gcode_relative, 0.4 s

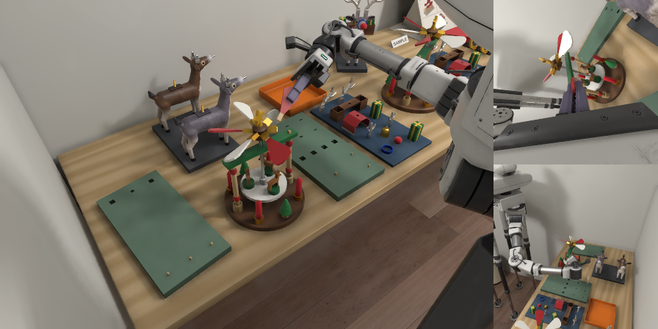R 717 42 209, -52 79 -33, 66 12 -75, 3. Base. Camera 43 370 679, 71 -22 -67, -33 -94 -4

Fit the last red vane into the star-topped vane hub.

G91 G1 X-32.2 Y12.7 Z18.8 A6.8 B10.8 C-4.6 S0.0
